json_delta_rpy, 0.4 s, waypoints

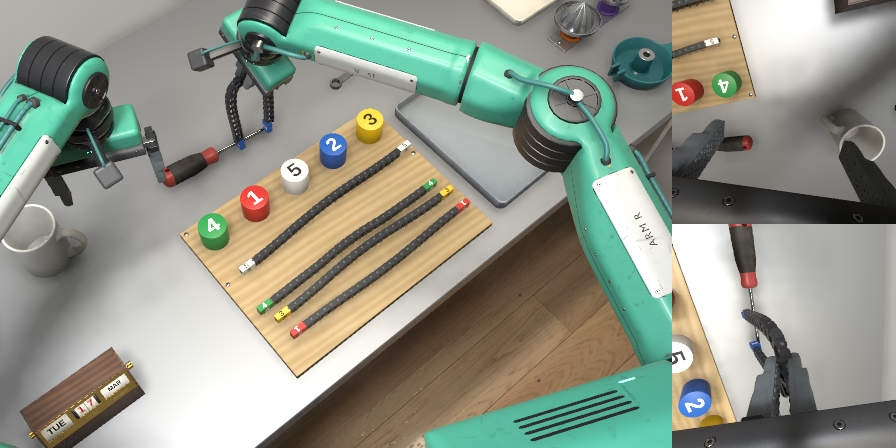R 793 78 182, 37 15 -92, 85 34 40, 9. L 633 294 226, 0 0 -100, 0 100 0, 110. Camera 58 186 1045, 46 -16 -87, -31 -95 1

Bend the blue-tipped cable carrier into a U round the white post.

{"right": {"position": {"x": -1.9, "y": 0.4, "z": -17.1}, "grip": 0.00}, "left": {"position": {"x": -0.1, "y": -0.3, "z": 0.0}, "rotation": {"roll": 0.1, "pitch": -0.1, "yaw": 0.0}}}
